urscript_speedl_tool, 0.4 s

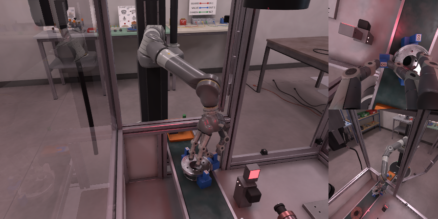R 206 614 713, 14 96 -24, -92 3 -39, 14, tips 0 -19 174, 30 97 176, 0 18 177, -30 94 177. Base. Camera 695, 0 50 87, 100 1 0

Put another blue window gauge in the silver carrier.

speedl(in_tool([-0.001, 0.035, 0.007, -0.16, 0.00, -0.04]), a=5)
rq_move(255)
set_thumb([0.000, 0.000, 0.000])
set_index([0.000, 0.000, 0.000])
set_middle([0.000, 0.000, 0.000])
set_ring([0.000, 0.000, 0.000])
set_base([0.000, 0.000, 0.000])
